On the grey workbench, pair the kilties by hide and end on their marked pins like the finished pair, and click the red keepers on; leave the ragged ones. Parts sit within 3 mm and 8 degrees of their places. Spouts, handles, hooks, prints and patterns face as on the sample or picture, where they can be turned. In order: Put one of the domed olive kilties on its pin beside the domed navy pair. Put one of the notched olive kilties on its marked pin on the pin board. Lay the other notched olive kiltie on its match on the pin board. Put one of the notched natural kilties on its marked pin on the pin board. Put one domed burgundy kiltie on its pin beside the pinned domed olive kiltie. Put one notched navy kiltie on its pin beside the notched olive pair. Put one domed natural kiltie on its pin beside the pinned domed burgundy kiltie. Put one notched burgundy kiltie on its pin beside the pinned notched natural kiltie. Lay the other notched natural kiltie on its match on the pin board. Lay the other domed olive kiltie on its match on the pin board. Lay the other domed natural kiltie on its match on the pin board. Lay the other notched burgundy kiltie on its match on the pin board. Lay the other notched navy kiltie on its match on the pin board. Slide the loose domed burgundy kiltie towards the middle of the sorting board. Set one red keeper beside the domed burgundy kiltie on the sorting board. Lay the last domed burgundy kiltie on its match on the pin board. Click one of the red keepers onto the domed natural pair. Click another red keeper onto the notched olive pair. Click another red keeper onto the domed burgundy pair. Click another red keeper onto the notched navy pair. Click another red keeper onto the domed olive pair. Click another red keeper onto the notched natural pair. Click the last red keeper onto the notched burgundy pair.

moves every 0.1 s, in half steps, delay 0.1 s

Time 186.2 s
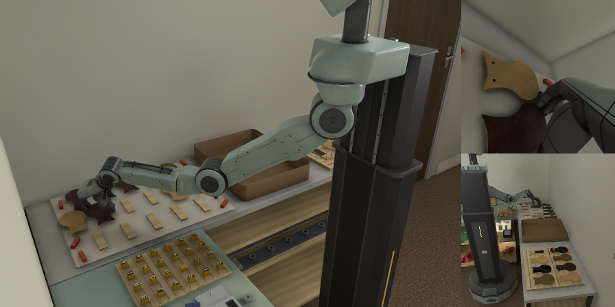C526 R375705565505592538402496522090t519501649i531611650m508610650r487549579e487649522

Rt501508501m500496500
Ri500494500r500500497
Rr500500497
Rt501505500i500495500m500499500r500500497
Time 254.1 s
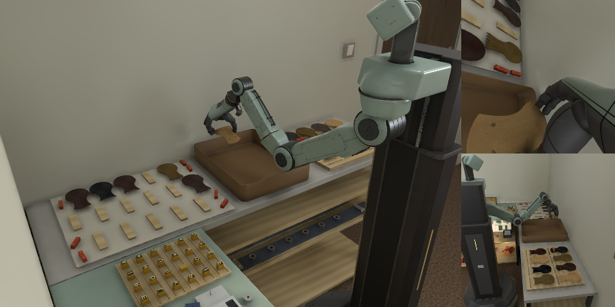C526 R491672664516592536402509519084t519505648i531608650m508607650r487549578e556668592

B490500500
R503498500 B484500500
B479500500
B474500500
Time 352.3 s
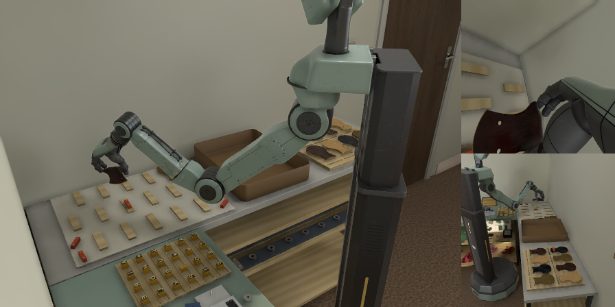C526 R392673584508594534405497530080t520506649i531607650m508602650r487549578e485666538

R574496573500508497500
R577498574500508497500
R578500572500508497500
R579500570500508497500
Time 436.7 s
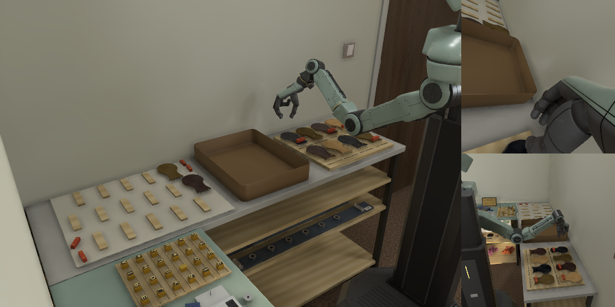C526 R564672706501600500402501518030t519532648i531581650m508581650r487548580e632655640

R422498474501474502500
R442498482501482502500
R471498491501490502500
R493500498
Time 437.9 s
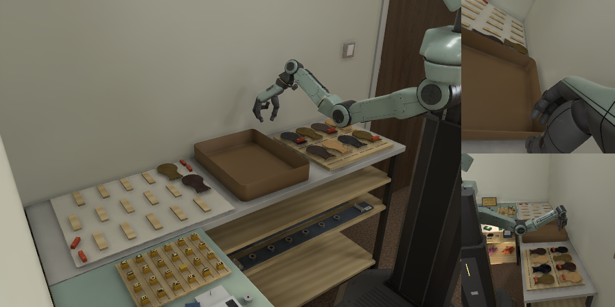C526 R541672697500600500400500497030t519532648i531581650m508581650r487548580e617645637

R500500500 B552499491
B555499491
B555500493
B552500494
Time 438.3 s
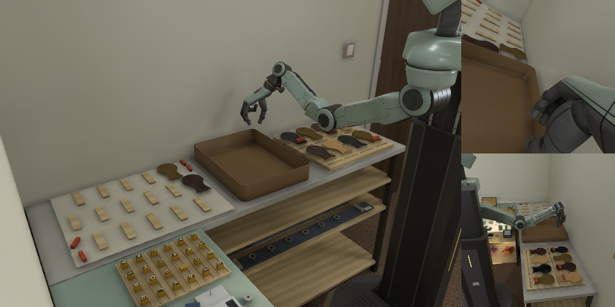C526 R525672688500600500400500500030t519532648i531581650m508581650r487548580e600645626

B547500492
B540500493
B530500495
B519500496
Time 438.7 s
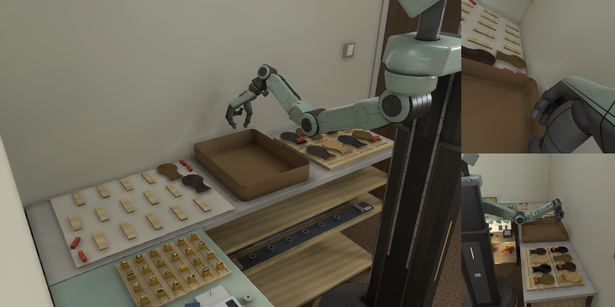C526 R509672680500600500400500501030t519532648i531581650m508581650r487548580e583645616

B508500498
B506500501
B515500502
R497500497 B528500503
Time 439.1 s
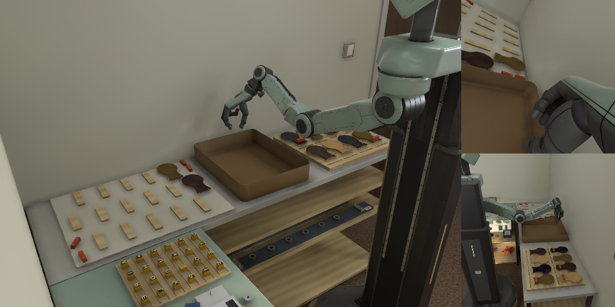C526 R506672678500600500400500502030t519532648i531581650m508581650r487548580e578645614

B539500504
B546500506
B552500506
B554500506
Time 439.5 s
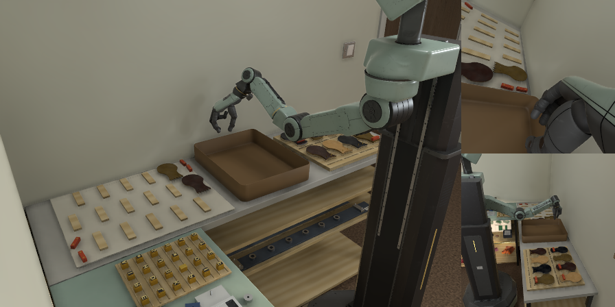C526 R490672668500600500400500501030t519532648i531581650m508581650r487548580e564645605

B555500506
B553500506
B548500505
B540500504
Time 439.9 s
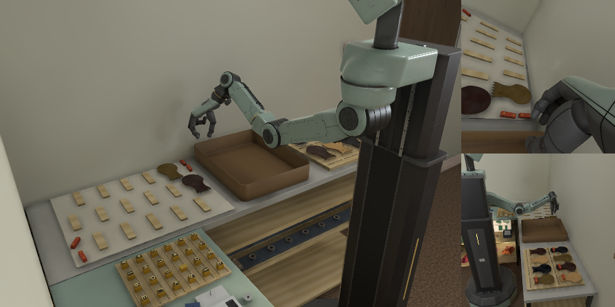C526 R470672655500600500400500499030t519532648i531581650m508581650r487548580e542645591

B532500504
B521500503
B509500501
hold
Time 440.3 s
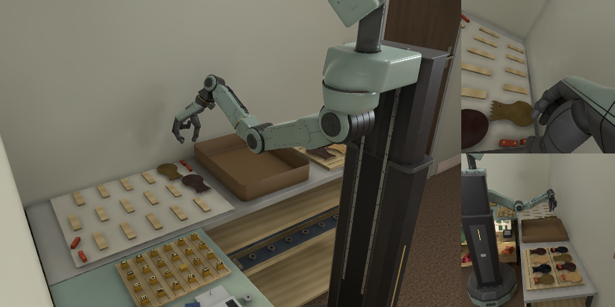C526 R453672643500600500400500498030t519532648i531581650m508581650r487548580e529645583

hold
R503524500 B500500500
R499556498
R497580500
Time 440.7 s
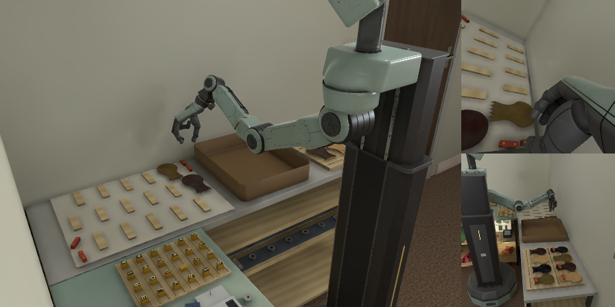C526 R454674643500600500400500498030t519532648i531581650m508581650r487548580e529646582

R501592502
R503594500
R502590499
R499570498
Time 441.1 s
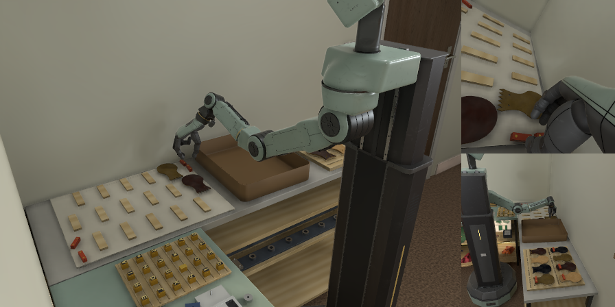C526 R453691643500600500400500498030t519532648i531581650m508581650r487548580e531652579

R500548500
R500522500
R502506499
hold
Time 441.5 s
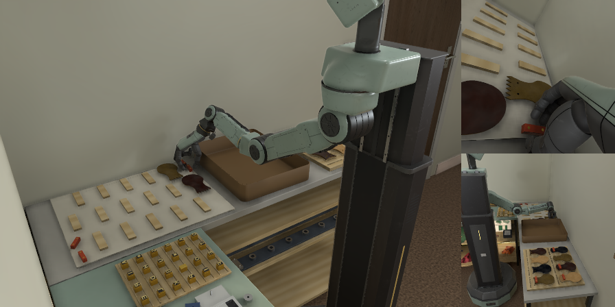C526 R453705643500600500400500498030t519532648i531581650m508581650r487548580e531654578

hold
R497500500500502500500t500501500i500499500m500499500
R496500501t500504500i500495500m500495500
hold
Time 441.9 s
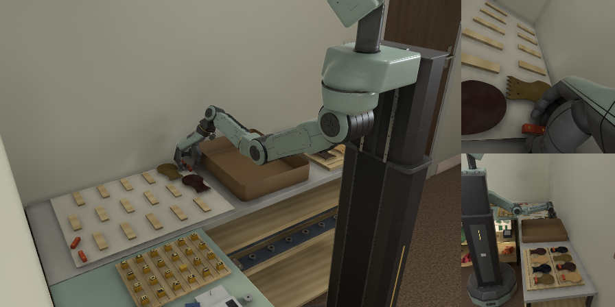C526 R453705643500600500400500498030t519532648i531581650m508581650r487548580e531654578

R500498503t500503500i500495500m500495500
R500498506t500503500i500496500m500497500
R500498506
R500500503t500501500r500500499
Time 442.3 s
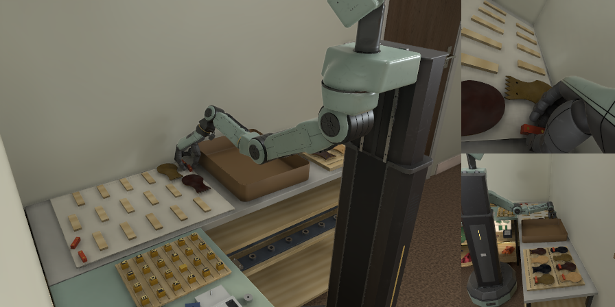C526 R453705644500600500400500499021t519536648i531575650m508575650r487548580e531653578

Rt501505499i499497499m500497499r500501498
Rt500501500i500501500m500499500r500501500
Rt500501500i500499500m500499500
Rt500498501r500500501
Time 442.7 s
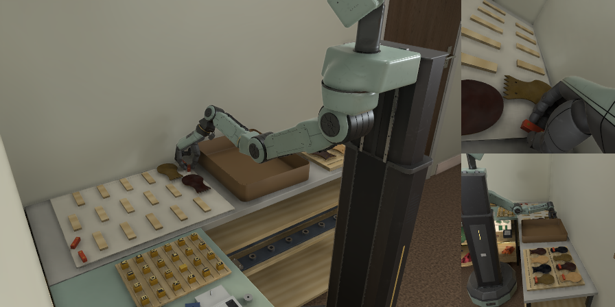C526 R452705644500600500400500499014t520540648i530572649m508573649r487549579e531653579

Rt500503500i500496500m500496500
Rt500504500i500496500
Rt500504500i500496500m500495500
Rt500501500i500499500m500499500
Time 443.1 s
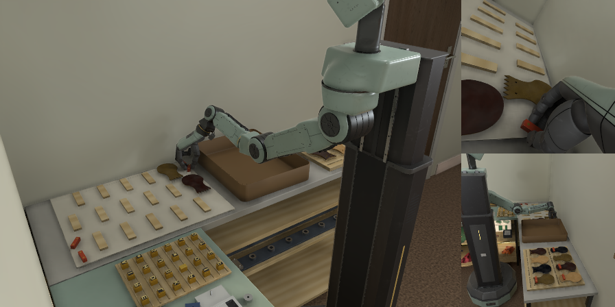C526 R452705644500600500400500499012t520540649i531570650m508571650r487549580e531653579

Rt501508497i499497498m500497498r500500498
Rt502517494i499494497m500494496r500500496
Rt502521492i498491496m499491495
Rt502519493i498490497m499491496r500500497
Rr500500497
